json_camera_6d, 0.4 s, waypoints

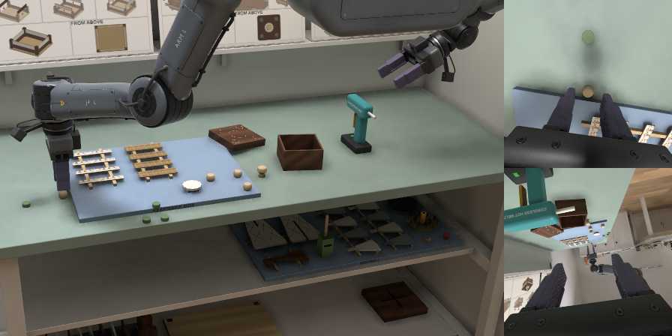R 346 -227 1882, -84 55 -6, 34 43 -83, 70. L -430 28 1720, -4 90 44, -35 -43 84, 40. Base. Camera 1630, 4 -90 -44
{"right": {"position": [0.346, -0.227, 1.882], "rotation": [0.428, 0.718, 0.549, 0.345, 0.432, -0.833], "gripper": 0.070}, "left": {"position": [-0.430, 0.028, 1.720], "rotation": [-0.938, 0.121, -0.326, -0.345, -0.427, 0.836], "gripper": 0.040}, "base": [0.000, 0.000, 0.000]}

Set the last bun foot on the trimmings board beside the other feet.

{"right": {"position": [0.346, -0.227, 1.882], "rotation": [0.427, 0.718, 0.549, 0.345, 0.432, -0.833], "gripper": 0.070}, "left": {"position": [-0.432, 0.056, 1.733], "rotation": [-0.938, 0.120, -0.327, -0.346, -0.428, 0.835], "gripper": 0.040}, "base": [0.000, 0.000, 0.000]}
